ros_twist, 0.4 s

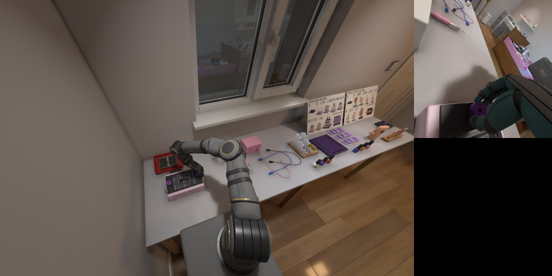R 454 36 91, 0 0 -100, -71 -70 0, 20, tips 11 21 104, 21 52 105, 5 55 105. Base. Camera 18 131 818, 68 -24 -70, -33 -94 0

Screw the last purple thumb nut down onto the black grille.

twist: {linear: {x: -0.003, y: -0.002, z: 0.000}, angular: {x: 0.02, y: 0.00, z: -2.08}}
gripper: {position: 0.005}
thumb: {thumb_x: 0.003, thumb_y: -0.001, thumb_z: 0.002}
index: {index_x: -0.001, index_y: -0.003, index_z: 0.001}
middle: {middle_x: 0.000, middle_y: 0.000, middle_z: 0.000}
cmd_vel: {linear: {x: 0.000, y: 0.000}, angular: {z: 0.000}}
